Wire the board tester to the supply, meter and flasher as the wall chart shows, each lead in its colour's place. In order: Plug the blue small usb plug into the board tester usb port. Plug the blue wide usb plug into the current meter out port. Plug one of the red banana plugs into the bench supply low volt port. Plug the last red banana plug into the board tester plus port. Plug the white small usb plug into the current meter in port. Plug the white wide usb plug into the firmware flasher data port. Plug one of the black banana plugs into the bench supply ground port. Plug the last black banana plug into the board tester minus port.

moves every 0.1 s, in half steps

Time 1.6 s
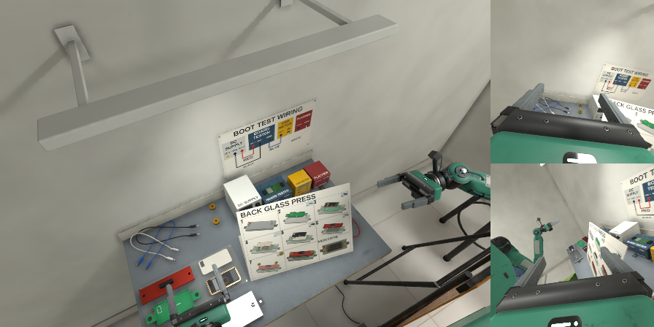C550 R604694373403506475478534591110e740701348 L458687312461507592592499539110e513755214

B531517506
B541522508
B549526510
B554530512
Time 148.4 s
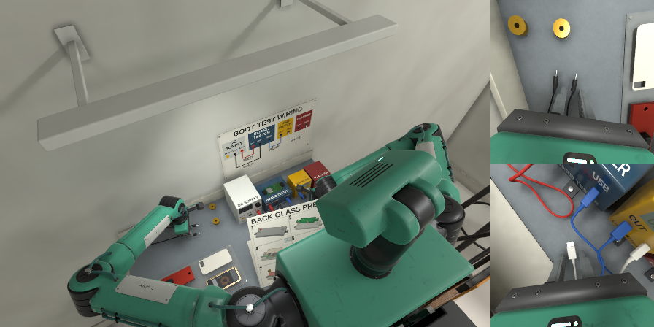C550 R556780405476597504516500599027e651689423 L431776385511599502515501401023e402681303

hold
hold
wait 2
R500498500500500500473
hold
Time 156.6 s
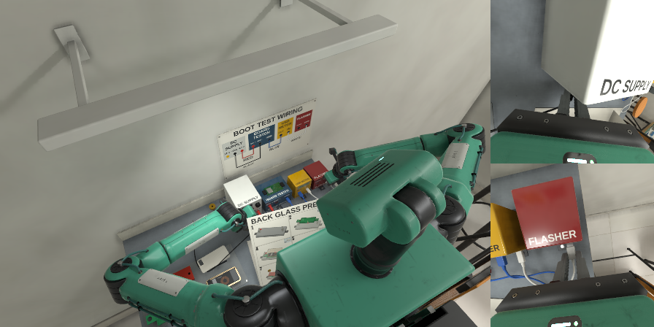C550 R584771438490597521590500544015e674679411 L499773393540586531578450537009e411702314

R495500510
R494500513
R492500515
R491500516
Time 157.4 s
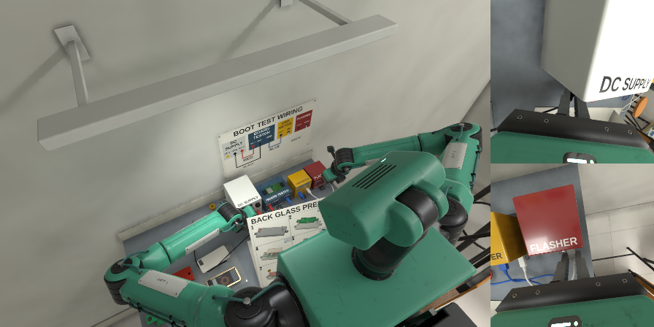C550 R583771440491598519590500544015e672680413 L499772393540586531578450537009e411702315

hold
hold
hold
hold
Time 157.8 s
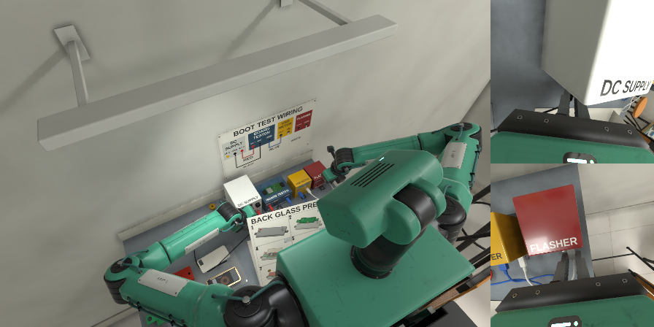C550 R583771440491598519590500544015e672680413 L498773393540586531578450537009e411702314

R498500501
R497500499
R499500498
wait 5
L503498497
L504498499
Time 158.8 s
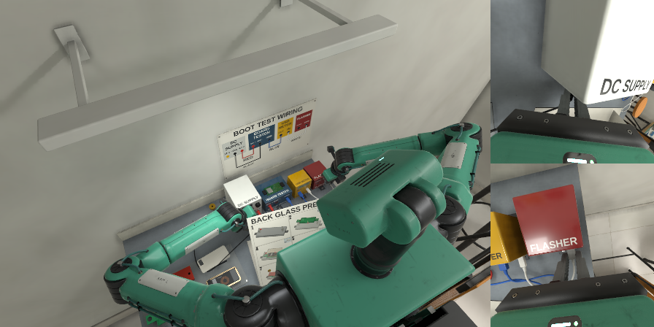C550 R583771440491598520590500544015e672680412 L499773393540586531578450537009e411702314

L501498502
L497498505
L496498508
L497498510
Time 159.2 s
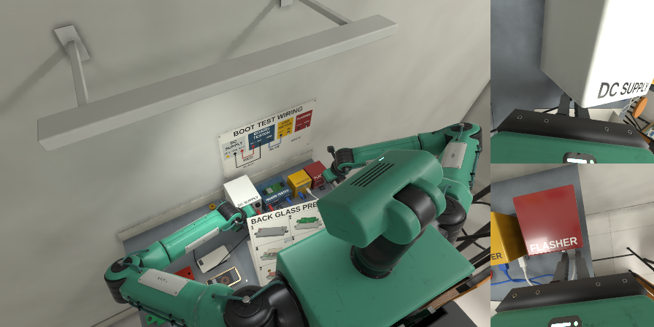C550 R583771440491598520590500544015e672680412 L498773394540586531578450537009e411702315

L495498510500500500500
L493498511
L494498513
L492498515
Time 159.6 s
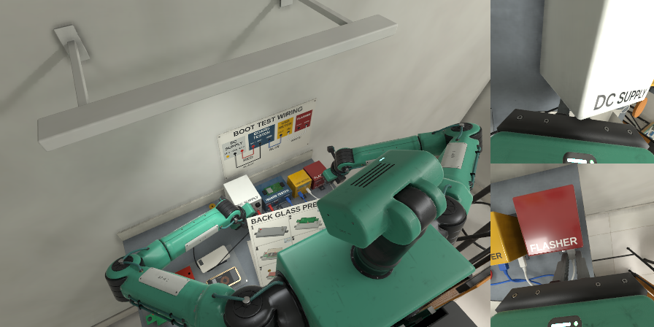C550 R583771440491598520590500544015e672680412 L498773396540586530578450538009e411702316

L492498515
L491498518
L490498520
L490498520
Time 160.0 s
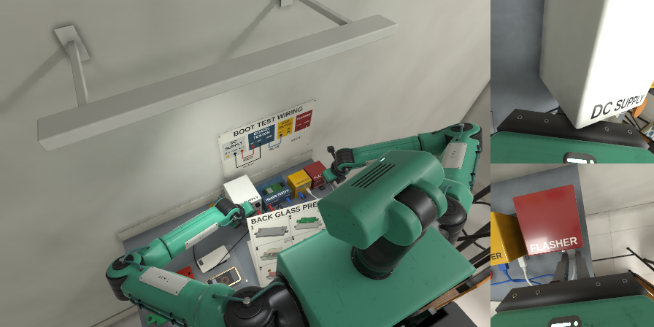C550 R583771440491598520590500544015e672680413 L497773397541586530578450538009e412701317

L488498521
R500500500500500500500 L500500500500500500500
hold
hold
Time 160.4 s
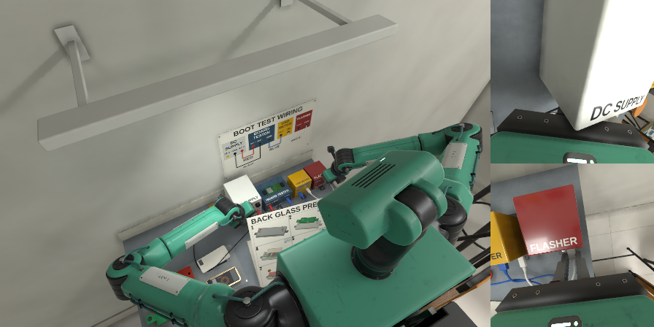C550 R583771440490598520590500544015e672680412 L497773397541586529578450538009e412701317

hold
hold
L501498497
hold
hold
R499498498
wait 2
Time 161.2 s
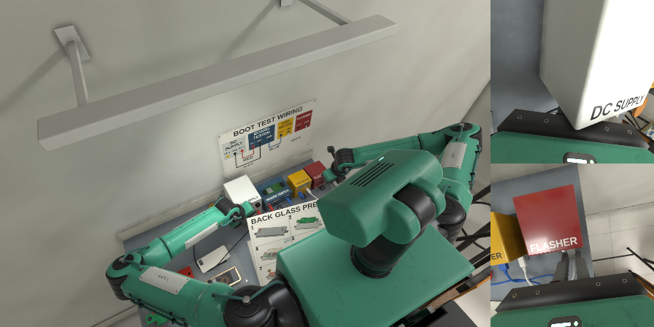C550 R583771440491598520590500544015e672680412 L497773397541586529578450538009e411701317

hold
R499498498500500500512 L501498497500500500513
hold
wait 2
L499498496
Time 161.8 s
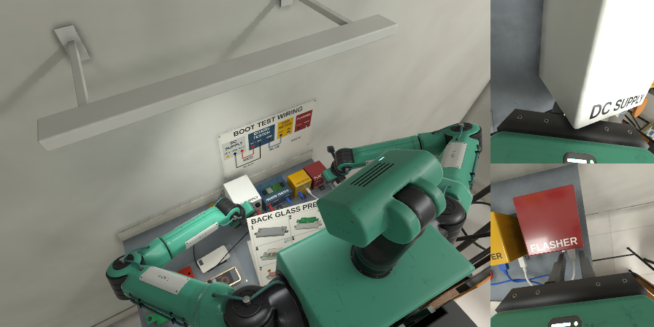C550 R583771440491598520590500544027e672680412 L497773397541586529578450538022e412701317

R501486497 L497486491
R503468495 L494468483
R502450493 L480456473499500504500
R503440490500502500500 L464456462499502509500
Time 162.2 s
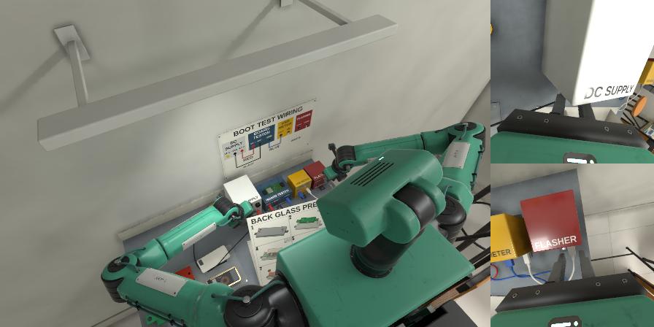C550 R584765440490598520590500544027e674678411 L495767394540587529579451538022e409699314

R503426490503508501500 L443464452496506518500
R503414490505512503500 L426474445495510529500e475450464
R504414492505514503500 L415482449494512538500
R504422492503514501500 L409488457494514544500
